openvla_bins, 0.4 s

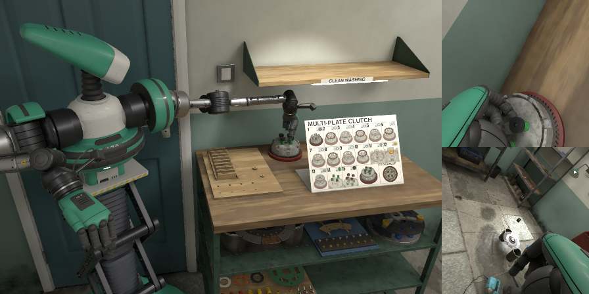R -250 218 741, 10 93 36, 80 14 -58, 5, tips 15 32 125, 16 61 126, 7 43 74, -10 40 66, -21 39 59. L 342 -48 1654, -9 96 27, -36 22 -91, 28, tips 15 -19 124, 14 -80 126, 6 -44 74, -10 -40 66, -22 -39 60. Base. Camera 801, 0 -90 -44

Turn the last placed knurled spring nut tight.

128 128 128 128 128 128 13 128 128 128 128 128 128 128 128 128 128 128 128 128 128 128 133 132 117 128 128 128 66 128 128 128 129 129 128 128 128 128 128 128 128 128 128 128 128 128 128
